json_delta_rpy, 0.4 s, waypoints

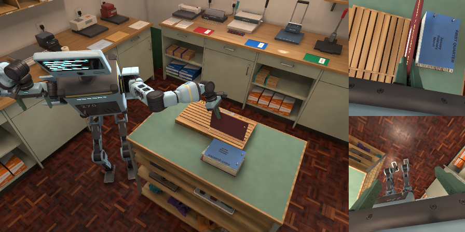R 382 -202 434, 0 0 -100, 0 -100 0, 110. L 362 755 209, 33 37 -87, 74 -67 -1, 4. Base. Camera 1314 334 1166, -72 11 -69, 15 99 0

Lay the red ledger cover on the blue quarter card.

{"right": {"position": {"x": -0.1, "y": 0.1, "z": 0.4}}, "left": {"position": {"x": -0.5, "y": -0.1, "z": 30.7}, "rotation": {"roll": 0.1, "pitch": -0.2, "yaw": 0.0}, "grip": 0.00}, "base": {"forward": 0.1, "left": 0.0, "turn_left": 0.0}}
